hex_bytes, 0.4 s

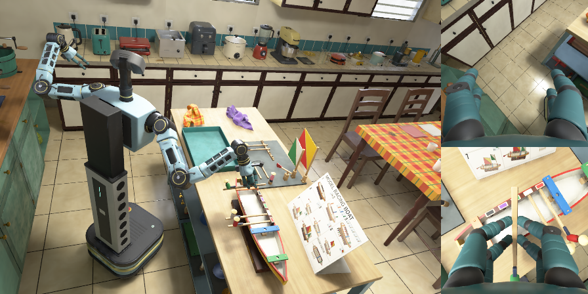R 319 987 1040, 47 87 -17, -26 -5 -96, 3, tips 18 -9 130, 19 10 131, -19 10 131, -19 -10 131. L -781 816 1792, 24 78 58, 88 7 -46, 112, tips 19 66 131, 19 -66 131, -19 -66 131, -19 66 131. Base. Camera 1211, 10 60 80, 99 -16 0

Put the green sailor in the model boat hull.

6279768EC89267866DFFF8007F38038008008008008008008008008008008007FF800800800000800800800800800800800800800800800800800800800
